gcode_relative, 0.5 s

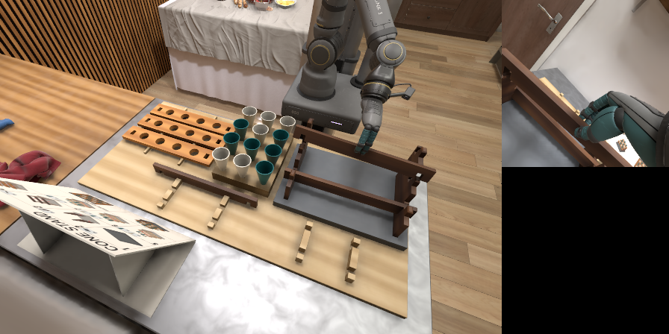R 448 182 194, 26 0 -97, 97 0 26, 7, tips 10 30 105, 19 50 106, 4 50 106. Base. Camera 955 96 636, -59 -24 -77, -39 92 1

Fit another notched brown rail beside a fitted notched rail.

G91 G1 X-0.4 Y1.4 Z-2.5 A0.0 B0.0 C0.0 S0.0
